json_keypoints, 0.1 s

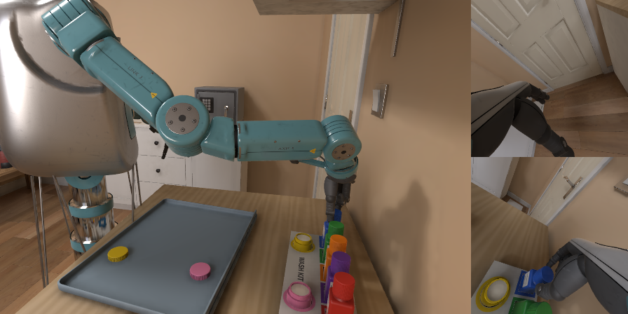R 557 -458 114, -1 -1 -100, 86 51 -1, 24, tips 15 20 124, 16 73 125, 6 44 74. L 336 368 43, 0 0 -100, -100 0 0, 96, tips 15 12 123, 21 -106 124, 4 -106 125. Base. Camera 111 -915 419, 37 89 -28, 93 -38 2
{"right": {"points": [558.1, -457.4, 234.3, 538.5, -469.4, 114.5, 575.8, -447.1, 114.0], "thumb": [15.3, 20.0, 124.3], "index": [15.5, 73.4, 125.5], "middle": [6.4, 43.6, 74.1]}, "left": {"points": [335.6, 368.4, 163.4, 277.6, 368.4, 43.4, 393.6, 368.4, 43.4], "thumb": [15.2, 11.9, 123.1], "index": [21.2, -105.6, 124.2], "middle": [4.1, -106.2, 125.3]}, "base": [0.0, 0.0, 0.000]}

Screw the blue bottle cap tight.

{"right": {"points": [558.2, -457.5, 235.1, 542.2, -472.7, 115.2, 573.3, -442.6, 115.0], "thumb": [15.4, 19.8, 124.3], "index": [15.6, 73.4, 125.5], "middle": [6.4, 43.4, 73.7]}, "left": {"points": [335.6, 368.4, 163.6, 277.6, 368.5, 43.6, 393.6, 368.5, 43.6]}, "base": [0.1, -0.1, 0.000]}
